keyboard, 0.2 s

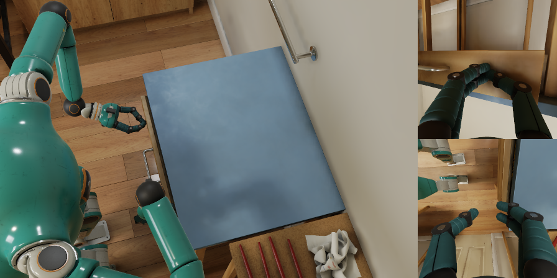R -88 1358 347, 1 100 0, 96 -1 27, 32, tips 0 -25 145, 12 24 146, -12 24 147. L -164 1492 723, 94 34 -9, 9 0 100, 0, tips 0 6 143, 12 -3 146, -12 -5 145. Base. Camera 2180, 4 91 41, 100 -5 0

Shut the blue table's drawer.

L> d13 w4 thumb 0 -10 -5 index 0 7 -4 middle 0 8 -4
